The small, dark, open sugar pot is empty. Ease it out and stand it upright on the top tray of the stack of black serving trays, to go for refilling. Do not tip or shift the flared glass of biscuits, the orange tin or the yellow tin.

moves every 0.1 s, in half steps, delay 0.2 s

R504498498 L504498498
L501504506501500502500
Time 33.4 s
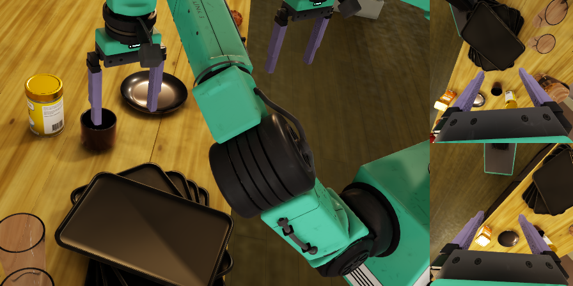C542 R556621446500600500415500447080e627584440 L487624401500600500415500448080e531587344

L494512519504500503500e480514506
L485526537506500504500e473518514
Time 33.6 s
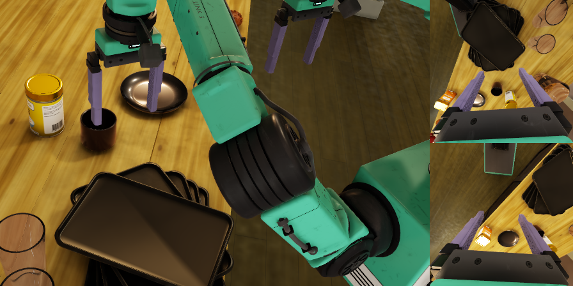C542 R556621446500600500415500447080e627584440 L487625401500600500415500448080e530587345

R503500501 L475542556509500504460
L467554571510500506460e472518533
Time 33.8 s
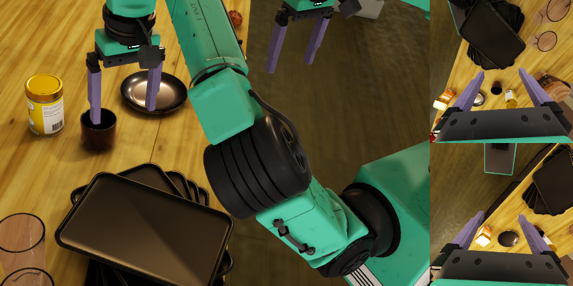C542 R557621446500600500415500447080e627584440 L486627405499600502415500448080e528589346

L464560579514500509486e465524536
L463562585514500509500
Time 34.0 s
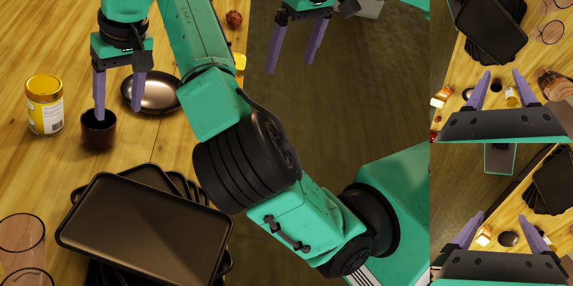C542 R556621446500600500415500447080e627584440 L482633412497600505415500448040e525590349

L463562585514500509500
L463564585516500510500e473526548
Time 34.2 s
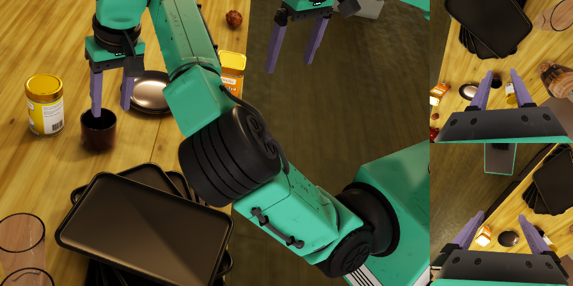C542 R556621447500600500415500447080e627584440 L479638419495599509415500448040e523591351

L460564584516500510500e472534546
L461566581516500510500
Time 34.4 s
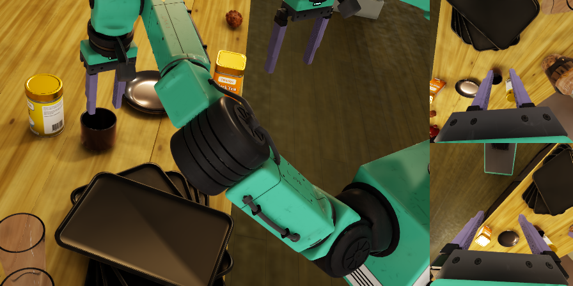C542 R556621447500600500415500447080e627583440 L473647430492599514415500448037e519595359

L463570580514500511500
L468572573514500511500e481540546
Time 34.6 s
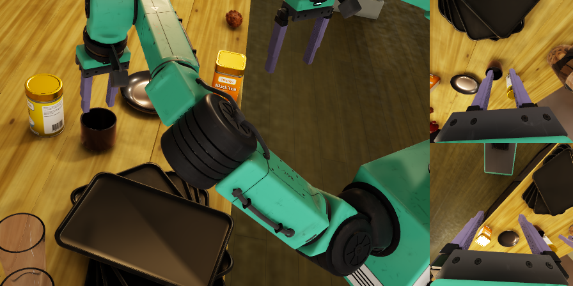C542 R556621446500600500415500447080e627583440 L469654439489598519415500448037e517598365

L473570561514500509500e482544534
L481560541513500507500
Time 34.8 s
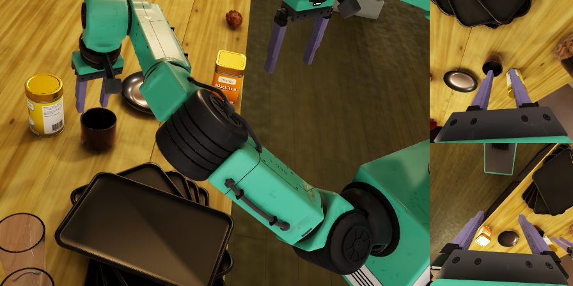C542 R556621447500600500415500447080e627583440 L465662447486596523415500448037e515602370

L488544524510500506500
L497524511
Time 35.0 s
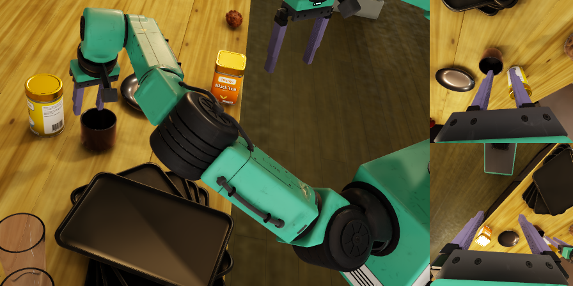C542 R556621447500600500415500447080e627583440 L462669452484595527415500448037e513606373

L502508504
hold
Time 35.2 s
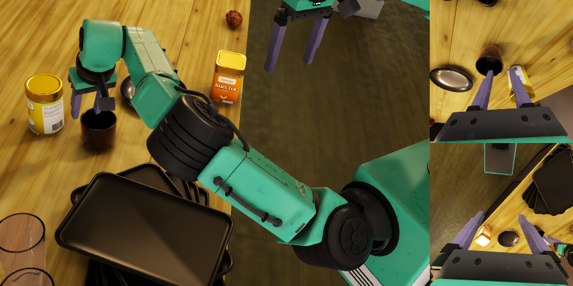C542 R556621446500600500415500447080e627583440 L461673453483594529415500448037e513607373

hold
hold
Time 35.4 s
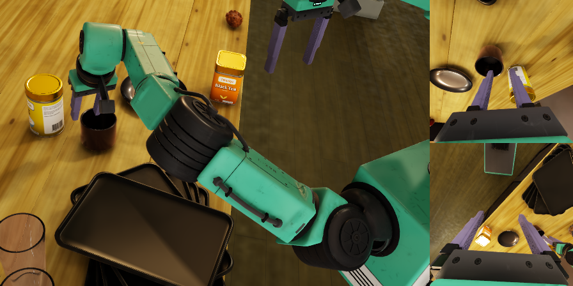C542 R556621446500600500415500447080e627583440 L462673453482594529415500448037e513607373

hold
hold
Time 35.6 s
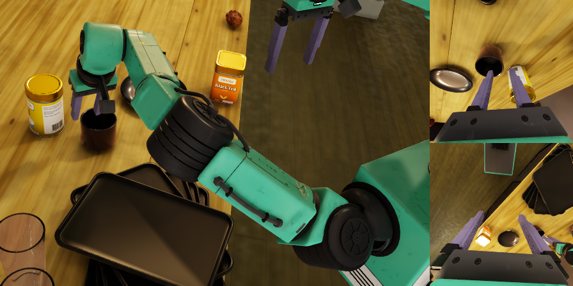C542 R556621447500600500415500447080e627583440 L462673453482594529415500448037e513607373

L505496497
hold
L505496497
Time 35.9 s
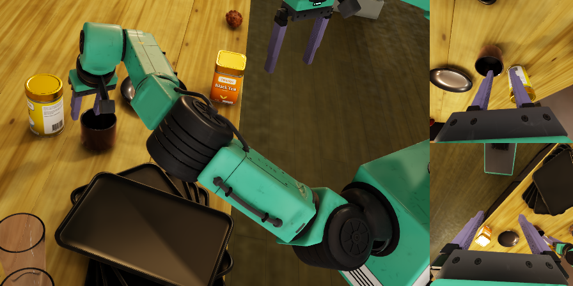C542 R556621446500600500415500447080e627583440 L462673453482594529415500448037e513607373

hold
hold
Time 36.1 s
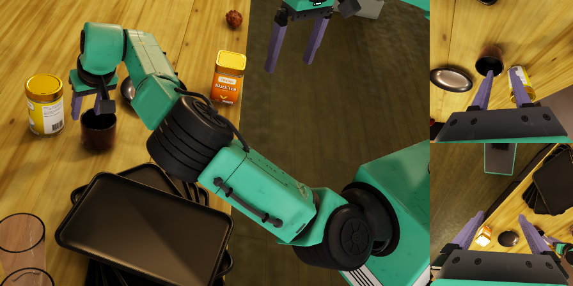C542 R556621446500600500415500447080e627583440 L462672453482594529415500448037e513607373

L500508500
L499522503
L498534505
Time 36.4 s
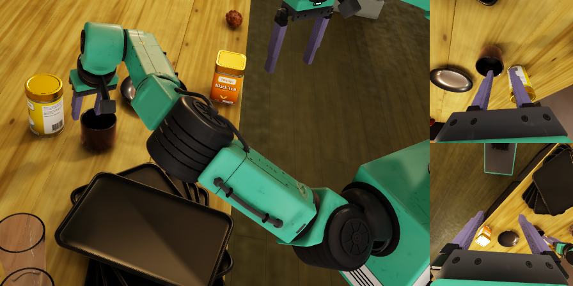C542 R556621446500600500415500447080e627583440 L462673453482594529415500448037e513607373

L498542505
L498538505501500502500
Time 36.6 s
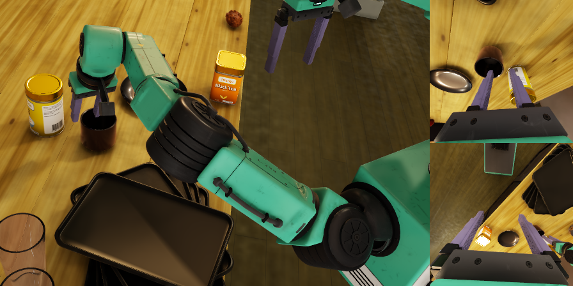C542 R556621446500600500415500447080e627583440 L461676454482594529415500448037e512608374

L500532504
L502526504
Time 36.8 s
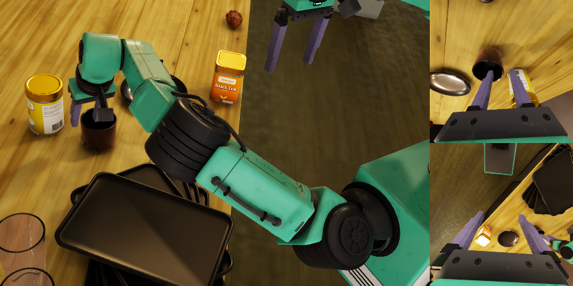C542 R556621447500600500415500447080e627583440 L461681454482594529415500448037e512610375

L501518502
L503510501
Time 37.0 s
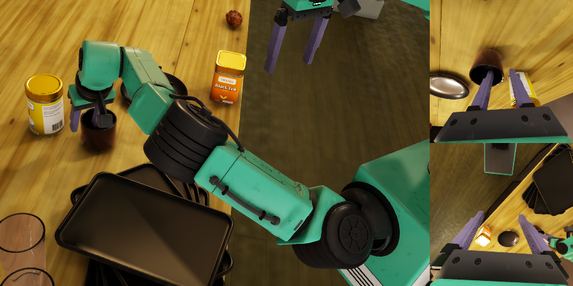C542 R556621446500600500415500447080e627583440 L460684455482594529415500448037e512611376

hold
hold
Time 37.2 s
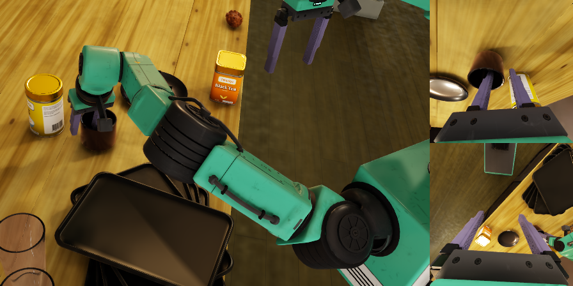C542 R556621446500600500415500447080e627583440 L460686455482594529415500448037e511612377

hold
L504498498500500500464
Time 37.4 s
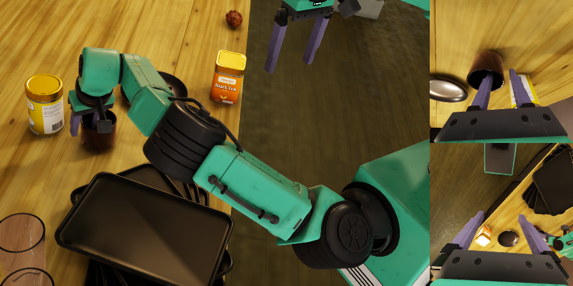C542 R556621446500600500415500447080e627583440 L460686455482594529415500448037e512612377

hold
hold
hold
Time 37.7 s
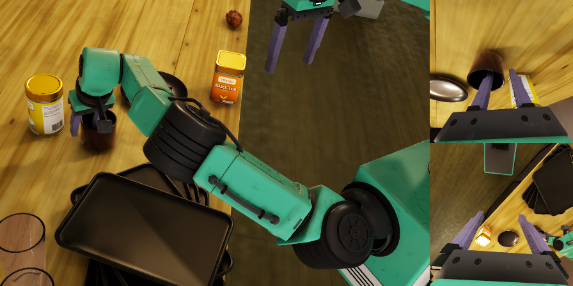C542 R556621446500600500415500447080e627583440 L460686455482594529415500448019e511612377

hold
hold
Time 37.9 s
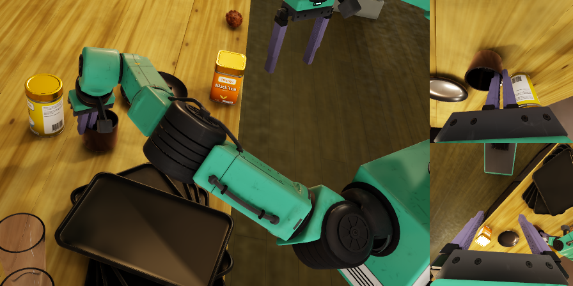C542 R556621446500600500415500447080e627583440 L460686455482594529415500448005e511612377

L504492498
L504480498
L504460498
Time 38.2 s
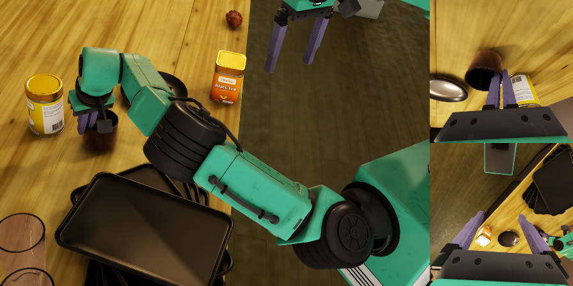C542 R556621446500600500415500447080e627583440 L460686455482594529415500448005e512612377

L506442495
L511428486
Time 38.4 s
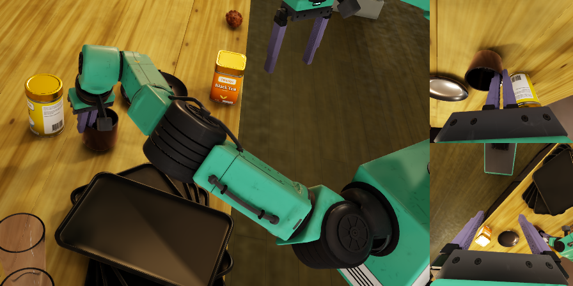C542 R556621447501600500415500447080e627583440 L460683455482594529415500448005e512611376

L515418477
L523424461
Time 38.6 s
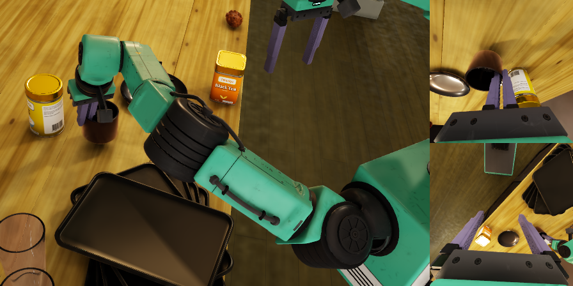C542 R556621447500600500415500447080e627583440 L461676454482594529415500448005e512608374

L532446441
L539470423
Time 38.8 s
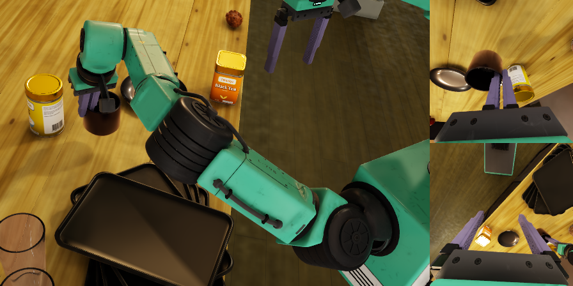C542 R556621447500600500415500447080e627583440 L463668451482594529415500448005e513605369

L544486414e503504402
L547496413e505520401
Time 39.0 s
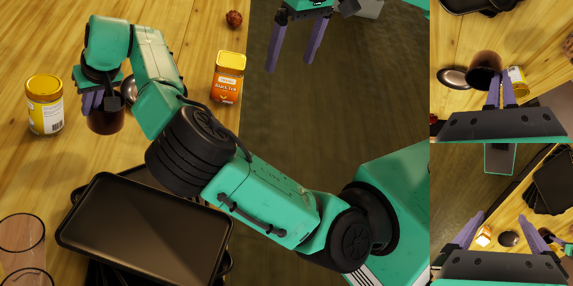C542 R556621447500600500415500447080e627583440 L465665445481594529415500448005e513604364

L549500412
L545500421
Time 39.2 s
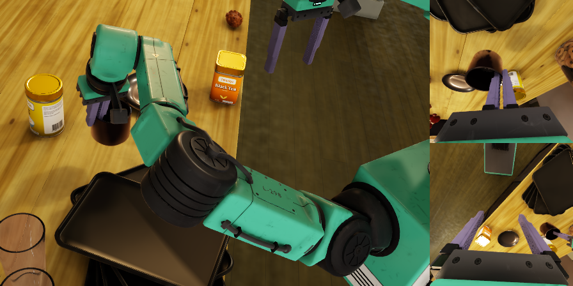C542 R556621446501600500415500447080e627583440 L471664434481594530415500448005e513606348

L536500439e496582439
L531502450e485626467
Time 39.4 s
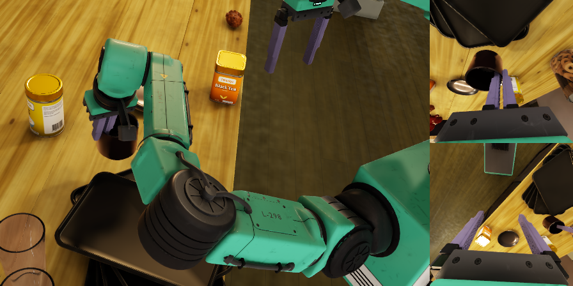C542 R556621446500600500415500447080e627584440 L475664425481594530415500448005e514613338

L529502456497502499500e483666502
L537500445e501668515
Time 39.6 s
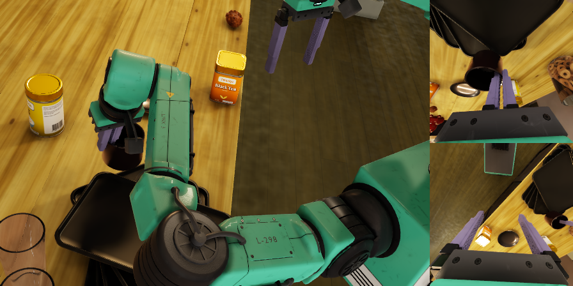C542 R557621446500600500415500447080e627583440 L478664420482594530415500448005e512626334

L542502424e523630502
L545504412e536588479
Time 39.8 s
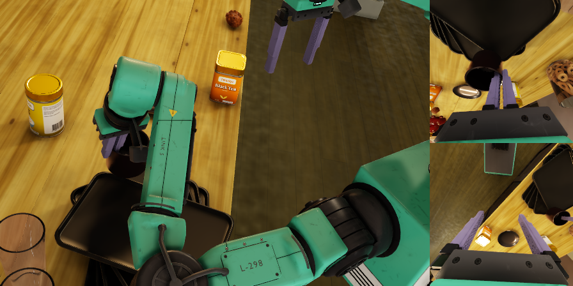C542 R556621446500600500415500448080e627583440 L480664417482594530414500449005e511636334

L544508414497498499500e540558468
L537518432e541542465
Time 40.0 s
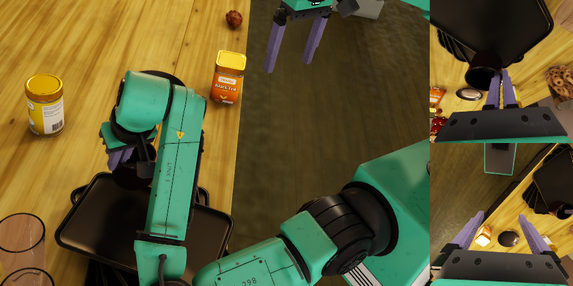C542 R556621447501600500415500447080e627584440 L486664407482594530414500449005e516656334

L525530453e538534469
L514532475e530524475
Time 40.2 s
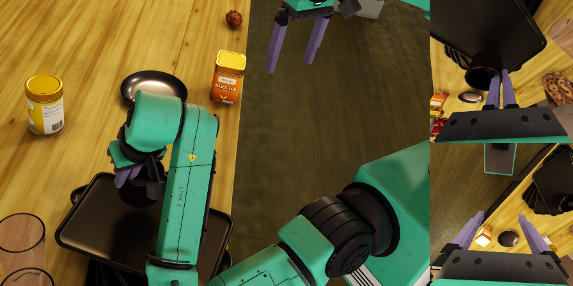C542 R557621446500600500415500447080e627583440 L490666399482594530414500448005e520661330

L506526490e519512481
L504514495500498500500e511504490
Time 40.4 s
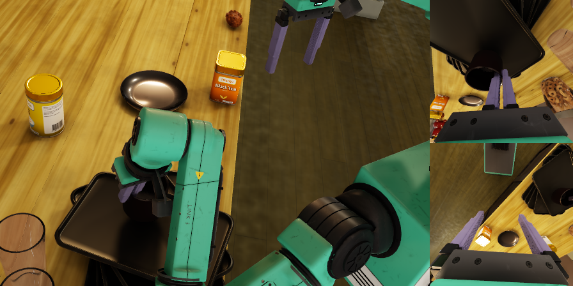C542 R556621446500600500415500447080e627584440 L491670396482594529414500448005e524664328

hold
hold
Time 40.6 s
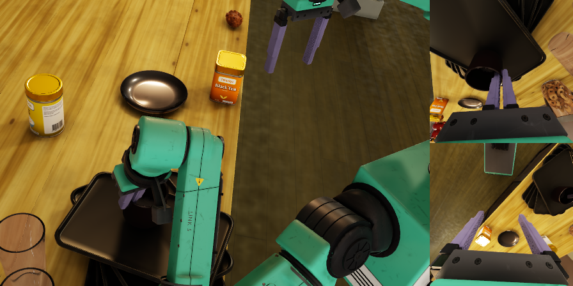C542 R556621447501600500415500447080e627584440 L491672396482594529415500448005e525664327

hold
hold
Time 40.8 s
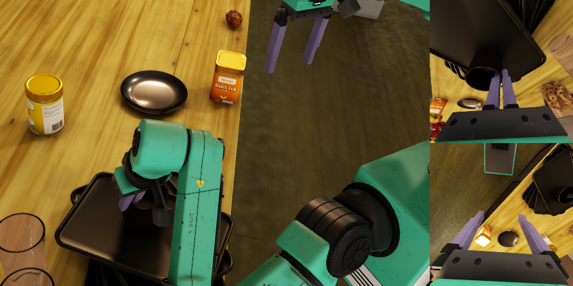C542 R556621446500600500415500447080e627584440 L491672395482594529415500447005e525664327

L503502501
L503506501e504496491
L504508498e506492486
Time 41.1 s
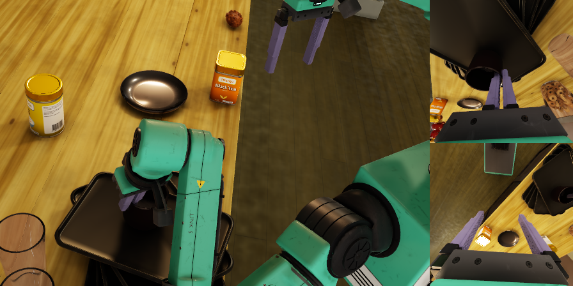C542 R556621446500600500415500447080e627584440 L491672395482594529415500447005e525665326

L504508498e506492486
L504496498e498500501
